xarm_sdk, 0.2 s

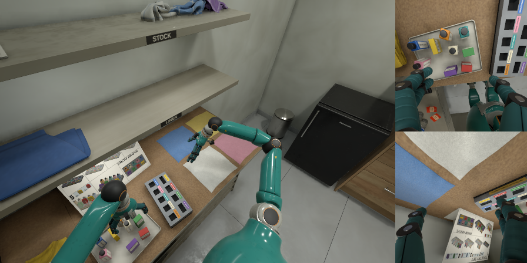R 600 -253 158, 33 41 -85, -79 62 0, 126, tips 0 -75 146, 12 74 147, -12 74 147. L 463 181 184, 0 0 -100, -15 -99 0, 105, tips 0 62 146, 12 -61 147, -12 -61 147. Base. Camera 115 185 949, 50 -51 -70, -68 -74 5
right.set_servo_cartesian([599.8, -252.7, 158.5, 180.0, 31.8, -128.3])
right.set_gripper_position(850)
right.move_thumb(0.0, -74.9, 145.6)
right.move_index(11.5, 73.6, 146.7)
right.move_middle(-11.5, 73.6, 146.7)
left.set_servo_cartesian([463.3, 181.3, 184.4, 180.0, 0.3, -8.5])
left.set_gripper_position(711)
left.move_thumb(0.0, 61.8, 145.7)
left.move_index(11.5, -60.8, 146.8)
left.move_middle(-11.5, -60.8, 146.8)
base.move(0.0, 0.0, 0.0)

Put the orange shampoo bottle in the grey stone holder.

left.set_servo_cartesian([474.9, 186.7, 180.4, 180.0, 0.3, -10.5])
left.set_gripper_position(617)
left.move_thumb(0.0, 52.8, 145.7)
left.move_index(11.5, -52.8, 146.8)
left.move_middle(-11.5, -52.8, 146.8)
